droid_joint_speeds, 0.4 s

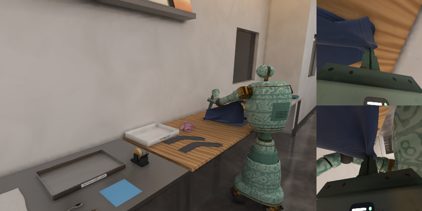R joints 64 20 -64 113 130 -69 -27, 294 103 275, -50 80 -34, -85 -53 0, 4. L joints 64 19 -36 65 81 -145 21, 609 300 129, 5 31 -95, 80 56 22, 3. Torso joints 324. Base. Camera -1581 1438 706, 95 -21 -22, -22 -98 -1

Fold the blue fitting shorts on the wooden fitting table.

[-0.12, -0.16, -0.10, -0.01, -0.24, 0.15, 0.00, 0.98, -0.05, 0.04, -0.01, 0.02, -0.05, 0.07, -0.05, 0.98, 0.000, 0.000, 0.000, 0.000]
